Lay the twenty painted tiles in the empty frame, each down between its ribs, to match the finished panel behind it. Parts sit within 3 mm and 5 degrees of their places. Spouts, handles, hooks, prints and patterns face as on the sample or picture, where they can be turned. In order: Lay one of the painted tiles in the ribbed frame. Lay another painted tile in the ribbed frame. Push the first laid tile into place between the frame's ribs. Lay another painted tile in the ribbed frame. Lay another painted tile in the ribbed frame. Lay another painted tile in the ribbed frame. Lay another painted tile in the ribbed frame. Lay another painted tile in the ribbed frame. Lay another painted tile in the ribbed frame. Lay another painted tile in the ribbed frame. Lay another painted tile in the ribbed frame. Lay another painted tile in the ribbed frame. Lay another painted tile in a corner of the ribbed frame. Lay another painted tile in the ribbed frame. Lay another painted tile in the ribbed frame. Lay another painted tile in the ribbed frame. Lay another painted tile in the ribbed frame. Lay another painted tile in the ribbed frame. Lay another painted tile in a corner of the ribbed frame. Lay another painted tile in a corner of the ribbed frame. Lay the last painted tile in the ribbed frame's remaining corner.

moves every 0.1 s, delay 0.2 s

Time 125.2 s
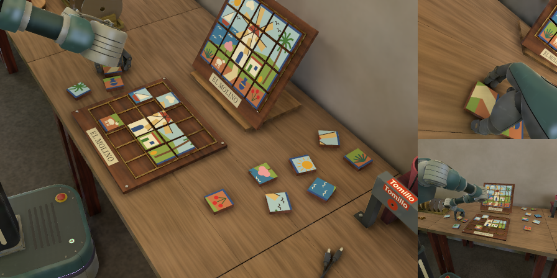C545 R423755586500600500596500527071t515504625i524590626m506590625r490540566l478539559e436679511

R499502500
Rt500502500i500498500m501497500
R499499500t500508500i500493500m500492501e502497501
R499497500t500511500i500489500m500488501e503496501
Rt500511500i500489500m500488500
R498498500t500502500i500499500m500499500
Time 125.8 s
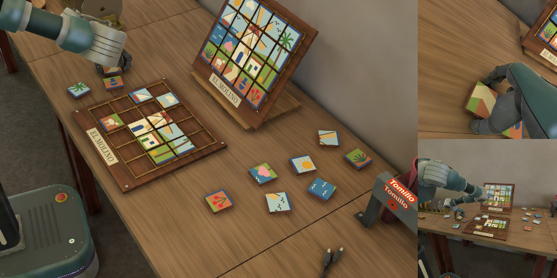C545 R423755586500600500596500527063t515508625i524585626m506586625r490540566l478539559e437678511

Rt500507500i500499500m500499499r500501498l501500498
R499497501t501513499i499497500m500496499r500500497
R499490501i499495499r500500497l501501497
R499481499t501513498i499492499m500492498r500500497
